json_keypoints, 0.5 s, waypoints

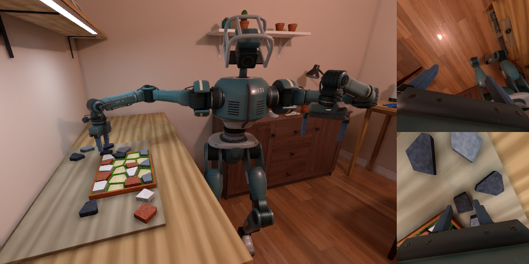R 100 -703 55, -1 0 -100, -99 17 1, 49. L 357 223 186, -1 0 -100, -50 -87 0, 110. Base. Camera 1005 -291 462, -93 6 -36, 7 100 -1
{"right": {"points": [101.0, -702.9, 174.9, 134.1, -709.0, 54.7, 66.2, -697.5, 55.1]}, "left": {"points": [357.9, 222.8, 305.6, 324.6, 166.3, 186.0, 388.9, 279.2, 185.3]}, "base": [0.0, 0.0, 0.000]}

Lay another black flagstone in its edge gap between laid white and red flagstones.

{"right": {"points": [101.2, -704.5, 156.8, 134.8, -711.1, 36.8, 66.6, -700.8, 36.9]}, "left": {"points": [358.0, 222.7, 305.7, 324.7, 166.2, 186.0, 389.0, 279.1, 185.4]}, "base": [0.1, -0.1, 0.001]}
